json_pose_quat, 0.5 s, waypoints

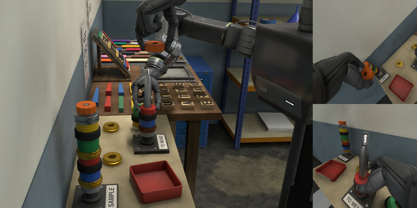R 484 -90 969, 0 59 -81, 100 -1 0, 24, tips 13 14 105, 13 66 106, 5 36 62, -9 34 55, -18 32 50. L 549 119 1194, 0 0 -100, -93 36 0, 20, tips 13 -17 105, 12 -61 105, 5 -37 53, -8 -36 47, -18 -35 42. Base. Camera 782 724 1346, -34 -86 -39, -93 36 3
{"right": {"position": [0.484, -0.090, 0.969], "rotation": [0.218, -0.675, -0.671, -0.218], "gripper": 0.024, "thumb": [0.013, 0.014, 0.105], "index": [0.013, 0.066, 0.106], "middle": [0.005, 0.036, 0.062], "ring": [-0.009, 0.034, 0.055], "little": [-0.018, 0.032, 0.050]}, "left": {"position": [0.549, 0.119, 1.194], "rotation": [0.002, -0.564, 0.826, 0.001], "gripper": 0.020, "thumb": [0.013, -0.017, 0.105], "index": [0.012, -0.061, 0.105], "middle": [0.005, -0.037, 0.053], "ring": [-0.008, -0.036, 0.047], "little": [-0.018, -0.035, 0.042]}, "base": [0.000, 0.000, 0.000]}

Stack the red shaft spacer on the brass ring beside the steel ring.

{"right": {"position": [0.485, -0.091, 0.987], "gripper": 0.008, "thumb": [0.014, 0.036, 0.100], "index": [0.015, 0.041, 0.099], "middle": [0.005, 0.036, 0.057], "ring": [-0.008, 0.034, 0.051], "little": [-0.017, 0.033, 0.046]}, "left": {"gripper": 0.005, "thumb": [0.014, -0.039, 0.099], "index": [0.015, -0.040, 0.099], "ring": [-0.008, -0.035, 0.048]}}
